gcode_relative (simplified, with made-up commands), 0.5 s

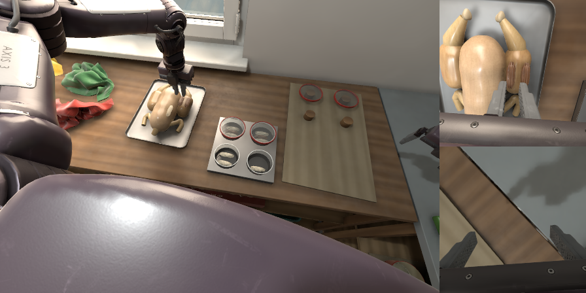R 580 -500 123, 25 -13 -96, -48 -88 0, 110. L 563 346 112, -1 5 -100, 10 -99 -5, 18. Base. Camera 117 21 662, 44 16 -89, 34 -94 0

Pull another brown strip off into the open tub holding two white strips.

T1 G91 G1 X0.0 Y0.0 Z0.0 A0.0 B0.0 C0.0 S110.0
T2 G91 G1 X2.3 Y4.4 Z-17.7 A-0.1 B-0.3 C0.5 S18.2
